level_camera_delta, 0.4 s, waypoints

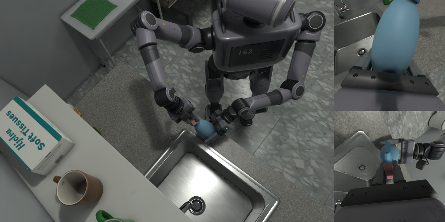R -31 944 375, 47 88 -13, 80 -35 49, 21. L 14 1069 350, -77 49 -40, -30 28 91, 77. Camera 1126, -14 90 41, 99 15 0

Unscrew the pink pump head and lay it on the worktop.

R499499501449404513479 L500501502502504499492
